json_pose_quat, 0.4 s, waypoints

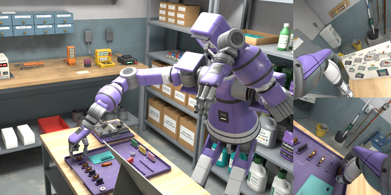R 547 -493 32, 1 0 -100, 93 -37 1, 24, tips 15 20 125, 15 74 126, 6 44 74, -10 40 66. L 569 123 454, 0 0 -100, -100 0 0, 96, tips 15 12 123, 21 -106 124, 4 -106 125, -13 -107 122. Base. Camera 1483 504 834, -78 -52 -35, -57 82 4
{"right": {"position": [0.547, -0.493, 0.032], "rotation": [0.001, 0.827, 0.562, 0.003], "gripper": 0.024, "thumb": [0.015, 0.020, 0.125], "index": [0.015, 0.074, 0.126], "middle": [0.006, 0.044, 0.074], "ring": [-0.010, 0.040, 0.066]}, "left": {"position": [0.569, 0.123, 0.454], "rotation": [0.002, 0.706, -0.708, 0.001], "gripper": 0.096, "thumb": [0.015, 0.012, 0.123], "index": [0.021, -0.106, 0.124], "middle": [0.004, -0.106, 0.125], "ring": [-0.013, -0.107, 0.122]}, "base": [0.000, 0.000, 0.000]}

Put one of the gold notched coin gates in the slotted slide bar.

{"right": {"position": [0.547, -0.493, 0.033], "gripper": 0.013, "thumb": [0.015, 0.026, 0.125], "index": [0.015, 0.065, 0.126], "middle": [0.006, 0.043, 0.074], "ring": [-0.010, 0.040, 0.065]}}
